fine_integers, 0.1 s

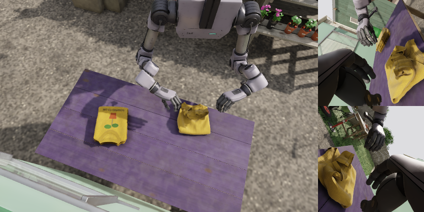R 440 -144 139, 55 29 -78, 2 93 36, 32, tips 15 23 124, 23 70 125, 5 70 125, -13 70 122, -33 71 110. L 437 128 139, 55 -29 -78, -2 93 -36, 32, tips 15 -23 124, 23 -70 125, 5 -70 125, -13 -70 122, -33 -71 109. Base. Camera 885 -218 1138, -41 0 -91, -3 100 1
43950,-14410,13944,1704,25248,4575,3180,1490,2333,12429,2254,6997,12524,500,7029,12515,-1279,6969,12204,-3301,7063,10964,43735,12821,13905,-1684,25203,-4592,3187,1515,-2327,12403,2259,-7049,12507,500,-6980,12507,-1283,-7015,12202,-3301,-7063,10937,0,0,0

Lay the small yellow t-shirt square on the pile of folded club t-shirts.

45087,-14978,14038,2395,25686,4500,3201,1499,2328,12413,2228,7028,12529,500,7089,12473,-1299,6973,12201,-3274,7033,10959,44983,13368,14009,-2345,25653,-4468,3166,1506,-2339,12403,2305,-7098,12560,500,-7002,12480,-1303,-7031,12207,-3304,-7065,10942,-3,11,6
